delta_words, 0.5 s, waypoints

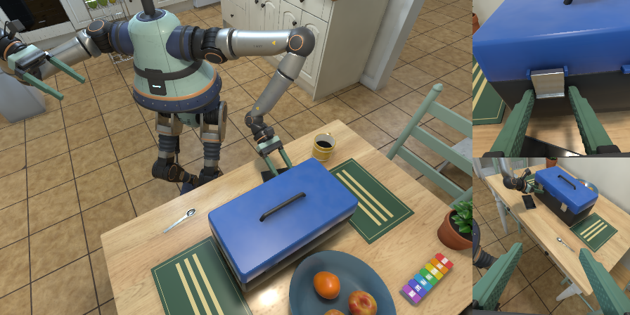R -493 407 615, 77 59 -25, -25 -9 -96, 80. L 131 736 517, 45 47 -76, -86 1 -51, 48. Camera 841, -4 77 64, 100 6 0

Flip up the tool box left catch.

R right 0 L right 0 tipaway 0 close 12
